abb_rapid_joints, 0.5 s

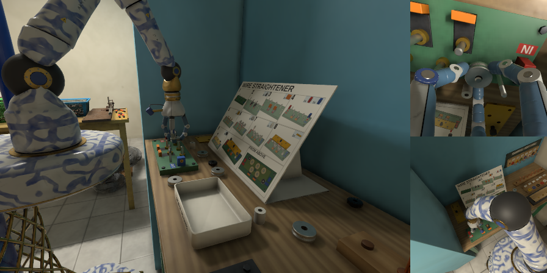R joints -27 27 -3 123 1 30 -47, 413 154 49, 2 -1 -100, 34 94 0, 34, tips 0 -24 146, 22 11 146, -23 12 146. Torso joints 536. Base. Camera 285 -586 280, 31 90 -29, 95 -32 1
MoveAbsJ [-26.8,26.8,-3.2,122.6,1.4,29.7,-47.3], vmax, fine, tool0;
g_MoveTo 33.7;
Set_thumb [0.0,-24.4,146.5];
Set_index [21.9,11.2,145.6];
Set_middle [-22.6,12.1,146.3];
Set_torso [535.6];
Set_base [0.0,0.0,0.0];

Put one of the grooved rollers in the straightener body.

MoveAbsJ [-26.6,27.9,-3.0,122.7,1.5,28.4,-47.4], vmax, fine, tool0;
g_MoveTo 41.8;
Set_thumb [0.0,-29.0,146.9];
Set_index [25.8,13.2,146.1];
Set_middle [-26.2,14.3,146.9];
Set_base [0.0,0.2,0.0];
